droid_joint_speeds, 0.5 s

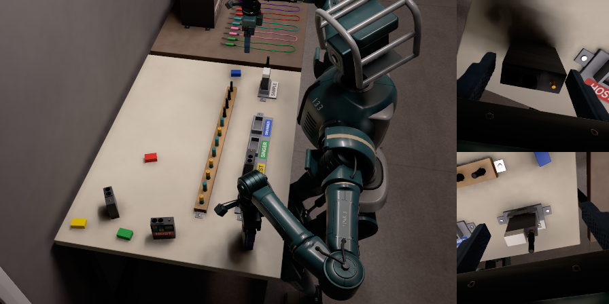R joints 141 77 -125 107 -76 102 -152, 379 -409 1055, 0 0 -100, 0 -100 0, 110. L joints 112 95 -112 141 -92 91 -118, 267 337 931, 1 0 -100, 28 -96 0, 84. Torso joints 367. Base. Camera 217 989 1995, 11 -65 -75, -98 -18 1

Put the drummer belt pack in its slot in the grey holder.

[0.00, 0.00, 0.00, 0.00, 0.00, 0.00, 0.00, 0.00, -0.04, 0.00, -0.03, -0.01, -0.05, -0.04, 0.00, 0.50, 0.000, 0.000, 0.000, 0.000]
